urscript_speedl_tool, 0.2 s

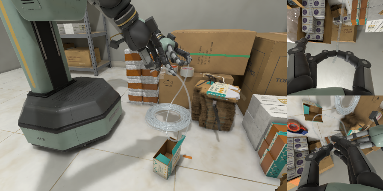R 39 120 454, 51 81 30, 14 -42 90, 0, tips 0 -13 145, 23 -2 145, 0 4 148, -23 1 146. L 165 147 547, 62 44 -65, 72 1 70, 0, tips 0 13 130, 23 -78 145, 0 -3 133, -23 -77 146. Camera 603, -1 46 89, 100 3 0

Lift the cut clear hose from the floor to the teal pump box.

speedl(in_tool([-0.022, -0.003, 0.011, -0.01, 0.13, -0.32]), a=5) # right
rq_move(255) # right
set_thumb([0.000, 0.000, 0.000]) # right
set_index([0.000, 0.000, 0.000]) # right
set_middle([0.000, 0.000, 0.000]) # right
set_ring([0.000, 0.000, 0.000]) # right
speedl(in_tool([0.005, -0.003, 0.000, 0.46, -0.30, -0.73]), a=5) # left
rq_move(255) # left
set_thumb([0.000, 0.000, 0.000]) # left
set_index([0.000, 0.000, 0.000]) # left
set_middle([0.000, 0.000, 0.000]) # left
set_ring([0.000, 0.000, 0.000]) # left
